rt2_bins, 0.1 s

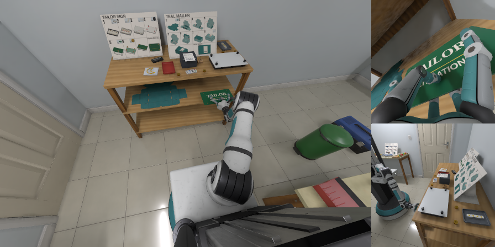R 780 -298 556, 99 -2 -11, -11 0 -99, 32, tips 0 13 128, 86 -28 146, 14 26 156, -13 26 156, -85 -28 147. Base. Head -11 55. Camera 13 170 1364, 56 -11 -82, -20 -98 0

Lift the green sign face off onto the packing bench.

0 129 128 125 128 128 128 228 128 128 128 128 128 128 128 128 128 128 128 128 128 128 128 128 128 128 128 128
